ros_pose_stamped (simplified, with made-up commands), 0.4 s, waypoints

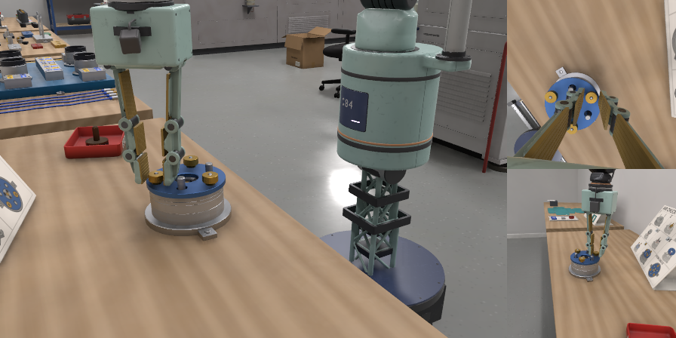R 876 426 946, 0 0 -100, 79 -62 0, 33. Camera 1084 1135 1231, -44 -82 -37, -88 48 -1
pose: {position: {x: 0.8765, y: 0.4260, z: 0.9462}, orientation: {x: 0.899, y: 0.438, z: -0.001, w: 0.001}}
gripper: {position: 0.0334}

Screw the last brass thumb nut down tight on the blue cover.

pose: {position: {x: 0.8761, y: 0.4260, z: 0.9464}, orientation: {x: 0.715, y: 0.699, z: -0.001, w: 0.001}}
